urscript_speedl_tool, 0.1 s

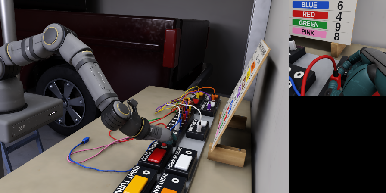R 90 378 750, 27 70 66, 94 -5 -34, 4, tips 17 27 90, 15 49 91, 5 38 53. Base. Camera 432, 2 29 96, 100 -6 0

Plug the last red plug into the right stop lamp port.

speedl(in_tool([-0.012, -0.001, 0.012, 0.00, 0.00, 0.00]), a=5)
rq_move(255)
set_thumb([0.000, 0.000, 0.000])
set_index([0.000, 0.000, 0.000])
set_middle([0.000, 0.000, 0.000])
set_base([0.000, 0.000, 0.00])
